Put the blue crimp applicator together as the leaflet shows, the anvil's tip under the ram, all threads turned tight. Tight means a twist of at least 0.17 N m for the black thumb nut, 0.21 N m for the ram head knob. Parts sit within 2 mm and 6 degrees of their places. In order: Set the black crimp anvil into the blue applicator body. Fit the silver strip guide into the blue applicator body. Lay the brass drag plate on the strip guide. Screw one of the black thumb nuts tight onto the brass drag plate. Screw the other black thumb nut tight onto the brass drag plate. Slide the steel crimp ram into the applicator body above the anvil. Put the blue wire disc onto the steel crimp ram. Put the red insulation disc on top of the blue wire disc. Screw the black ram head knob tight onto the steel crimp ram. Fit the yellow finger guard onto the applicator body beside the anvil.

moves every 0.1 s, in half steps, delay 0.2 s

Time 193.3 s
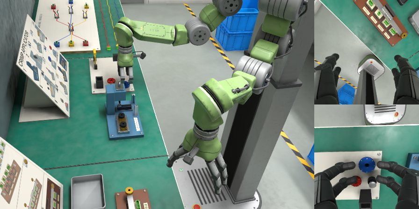C539 R480716552500600500520500402044t518470630i518530630m482529631r482470630e555657565 L540677389500600500418500557126t518574647i518426647m482426647r482574647e582635450

hold
R502504500e498516500
R502514502e498518500
R502524502e500512500
R500532502
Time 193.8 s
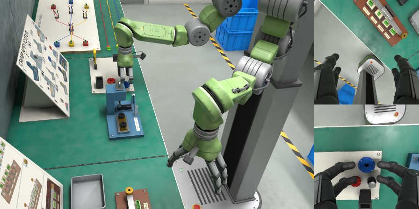C539 R480717552500600500521500402045t518470631i518530630m482530631r482470630e555658565 L540677389500600500418500557126t518574647i518426647m482426647r482574647e582635450

R502536500
R502530500
R502518500
hold
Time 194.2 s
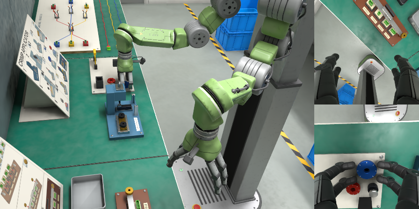C539 R480724552500600500520500402045t518470631i518530630m482530631r482470630e555660565 L540677389500600500418500557126t518574647i518426647m482426647r482574647e582636450

hold
R502502502t500501500
hold
Rt500507500i500495500m500495500r500505500
Rt500512500i500489500m500489500r500511500
Rt500508500i500491500m500492500r500508500
